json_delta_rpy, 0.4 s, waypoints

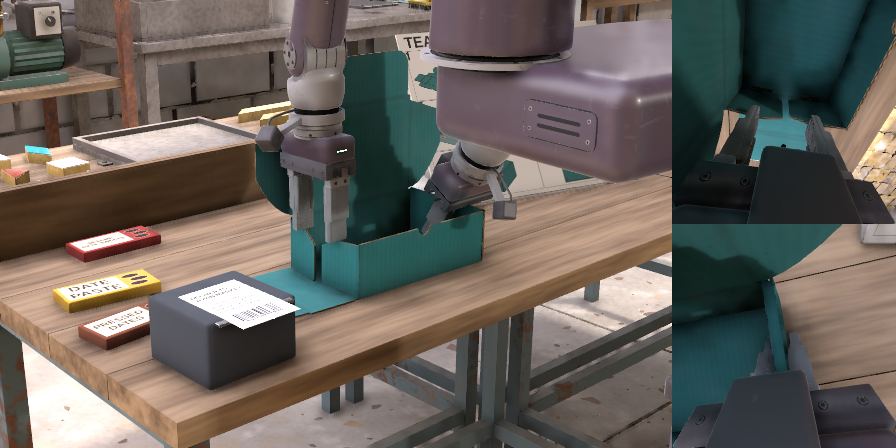R 466 -113 26, 53 0 -85, 5 -100 3, 15. L 444 111 81, -1 -1 -100, -100 -7 1, 57. Base. Camera -585 819 493, 77 -55 -31, -58 -81 0

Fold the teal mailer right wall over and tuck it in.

{"right": {"position": {"x": -0.5, "y": -1.9, "z": -15.1}, "rotation": {"roll": -0.4, "pitch": -0.9, "yaw": 0.0}, "grip": 0.32}, "left": {"position": {"x": -6.0, "y": 1.6, "z": -11.1}, "rotation": {"roll": 0.3, "pitch": 2.0, "yaw": 0.1}}, "base": {"forward": -0.1, "left": 0.0, "turn_left": 0.0}}
